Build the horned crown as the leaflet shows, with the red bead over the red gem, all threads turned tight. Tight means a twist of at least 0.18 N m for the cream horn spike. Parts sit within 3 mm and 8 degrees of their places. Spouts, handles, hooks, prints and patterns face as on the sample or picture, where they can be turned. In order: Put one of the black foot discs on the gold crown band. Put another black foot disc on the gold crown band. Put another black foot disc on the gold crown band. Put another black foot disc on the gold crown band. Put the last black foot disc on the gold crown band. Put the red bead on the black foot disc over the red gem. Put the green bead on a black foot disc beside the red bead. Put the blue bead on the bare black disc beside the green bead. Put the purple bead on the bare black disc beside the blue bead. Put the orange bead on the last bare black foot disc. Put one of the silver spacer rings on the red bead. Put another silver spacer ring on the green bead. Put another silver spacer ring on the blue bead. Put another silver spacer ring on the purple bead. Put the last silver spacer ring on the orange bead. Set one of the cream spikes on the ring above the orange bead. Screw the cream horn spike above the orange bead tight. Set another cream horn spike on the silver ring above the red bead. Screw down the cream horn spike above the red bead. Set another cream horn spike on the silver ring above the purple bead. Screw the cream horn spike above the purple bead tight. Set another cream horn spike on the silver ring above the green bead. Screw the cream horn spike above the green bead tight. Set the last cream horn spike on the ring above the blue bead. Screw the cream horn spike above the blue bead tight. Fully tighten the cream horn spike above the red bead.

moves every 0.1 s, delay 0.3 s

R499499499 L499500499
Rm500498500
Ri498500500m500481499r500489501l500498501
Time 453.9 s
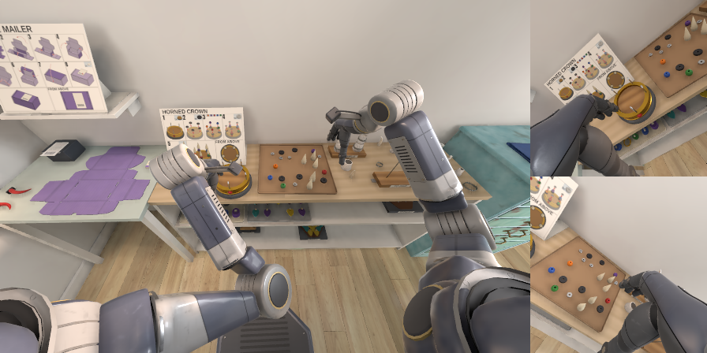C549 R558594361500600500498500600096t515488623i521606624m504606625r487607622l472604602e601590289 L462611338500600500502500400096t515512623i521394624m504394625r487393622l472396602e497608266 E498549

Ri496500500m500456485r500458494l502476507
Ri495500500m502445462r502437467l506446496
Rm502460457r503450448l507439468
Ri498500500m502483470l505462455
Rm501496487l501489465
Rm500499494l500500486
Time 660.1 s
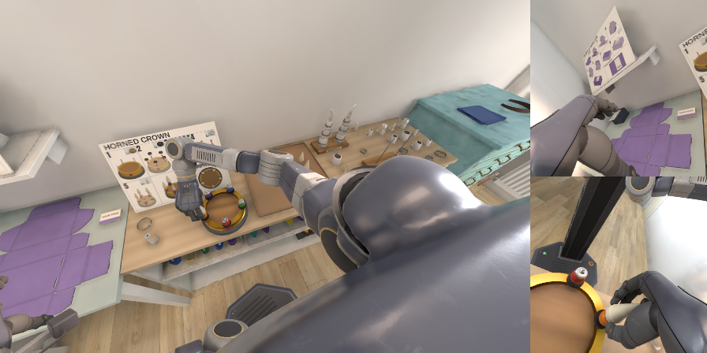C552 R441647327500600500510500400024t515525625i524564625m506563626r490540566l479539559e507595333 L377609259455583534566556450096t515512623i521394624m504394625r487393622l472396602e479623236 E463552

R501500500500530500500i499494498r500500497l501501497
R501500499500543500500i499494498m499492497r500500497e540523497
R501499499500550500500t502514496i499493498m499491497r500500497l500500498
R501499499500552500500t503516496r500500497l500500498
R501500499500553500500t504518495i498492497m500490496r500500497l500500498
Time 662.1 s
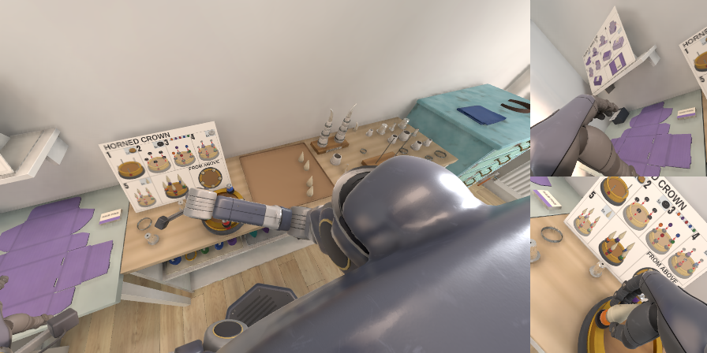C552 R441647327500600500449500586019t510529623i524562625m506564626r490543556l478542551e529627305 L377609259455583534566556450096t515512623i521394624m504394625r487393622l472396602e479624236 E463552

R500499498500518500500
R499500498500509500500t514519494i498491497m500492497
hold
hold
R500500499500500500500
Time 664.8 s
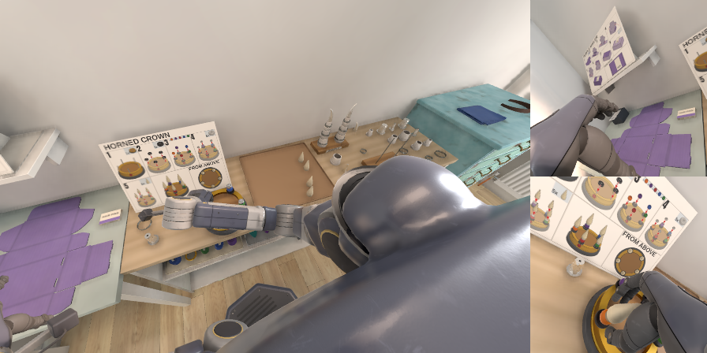C552 R441647327500600500487500599039t514520624i524573625m506574625r490541563l478540557e518625306 L377609259455583534566556450096t515512623i521394624m504394625r487393622l472396602e478624236 E463552

R501499500500469500500r500499501
R501500500500456500500l500499501e534506496
R501499499500449500500
R501499499500448501500
R500499499500455501500
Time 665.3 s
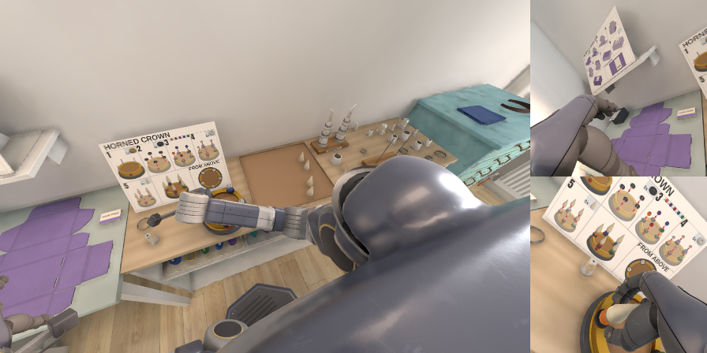C552 R441647328501600500453500588039t514520625i524573625m506574625r490540566l479540559e524626305 L377609259455583534566556450096t515512623i521394624m504394625r487393622l472396602e478624236 E463552

R500499500500465501500l501500500e512491517
R500495500500478500500
R501489499500491500500
R501477498
R500463498
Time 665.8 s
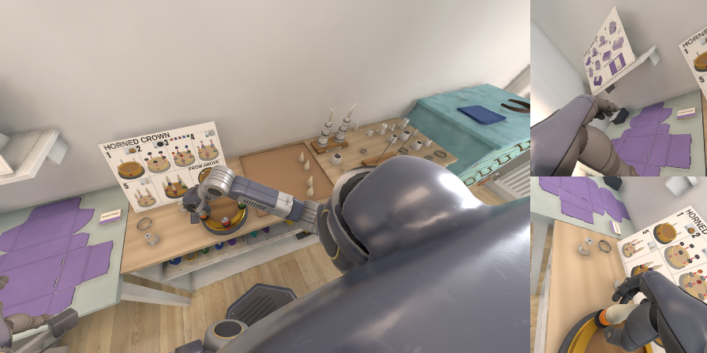C552 R441647328500600500404500528039t514520625i524573625m506574625r490540566l479539560e537625308 L377609259455583534566556450096t515512623i521394624m504394625r487393622l472396602e478623236 E463552

R505456501
R513457505500501500500
R525472511500503500500e510492509
R539494516500505500500e526505492
R547507519499505500500e532514477
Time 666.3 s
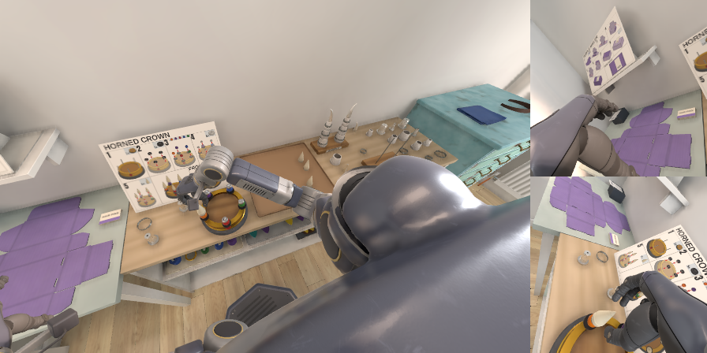C552 R443630328500600501403500524039t514520625i524573625m506574625r490540566l479539560e535620317 L377609259455583534566556450096t515512623i521394624m504394625r487393622l472396602e478624236 E463552

R548510520499505500500e530515471
R547511520500505499500
R546511519500505499500
R546510519500505499500
R547510520500505499500
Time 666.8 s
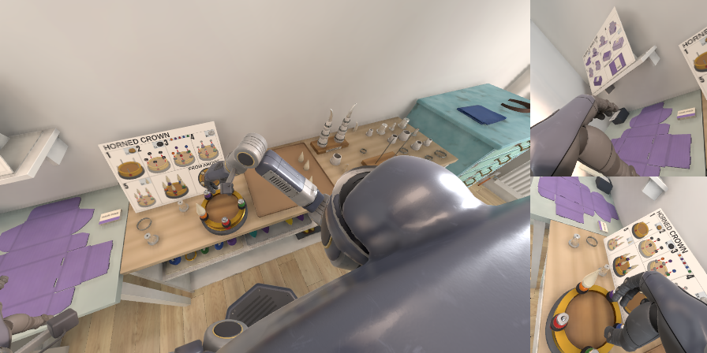C552 R465628337499600500405499532039t514520625i524573625m506574625r490540566l479539560e547623311 L377609259455583534566556450096t515512623i521394624m504394625r487393622l472396602e478624236 E463552

R547510520500505499500
R547510520501505500500e509504478
R547511519500505500500
R547511519500505499500
R547510520500505499500
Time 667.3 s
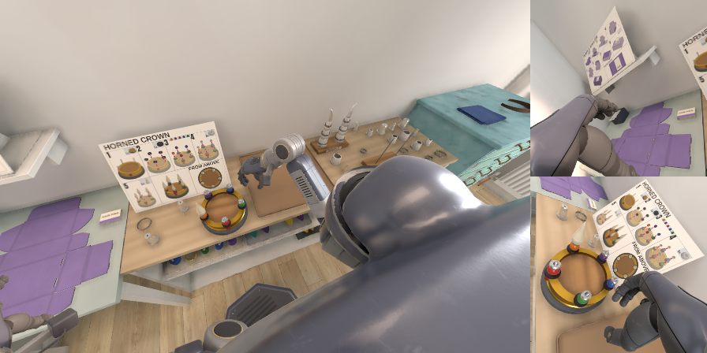C552 R491634348500600500409500541039t514520625i524573625m506574625r490540566l479539560e554628293 L377609259455583534566556450096t515512623i521394624m504394625r487393622l472396602e478624236 E463552

R546509520500505500500
R546510520500505500500
R547510520500505499500e513495499
R547509520501506499500e515493501
R547509519501506499500e512494503
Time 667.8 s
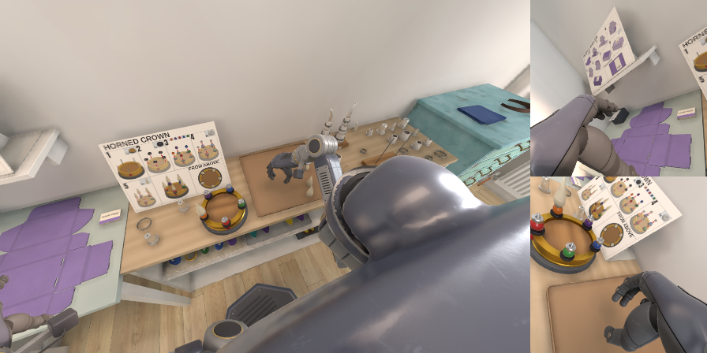C552 R517640359499600500413499550039t514520625i524573625m506574625r490540566l479539560e557629286 L377609259455583534566556450096t515512623i521394624m504394625r487393622l472396602e478624236 E463552

R546511519500505500500e506497507
R545513519500505500500
R537520515500504500500
R527528511501503499500
R515528505501502499500
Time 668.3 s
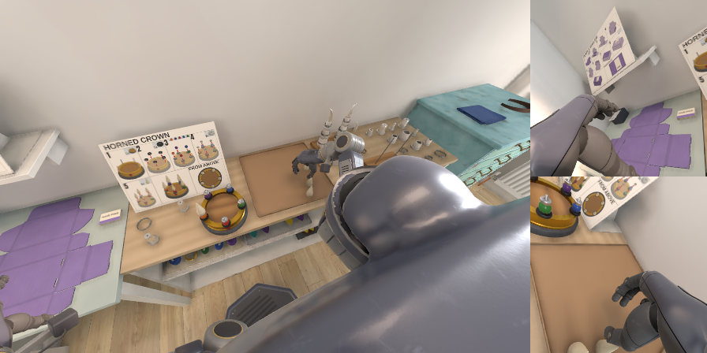C552 R543647370499600500419499558039t514520625i524573625m506574625r490540566l479539560e563626287 L377609259455583534566556450096t515512623i521394624m504394625r487393622l472396602e478623236 E463552

R505521501
R500512499
hold
hold
hold
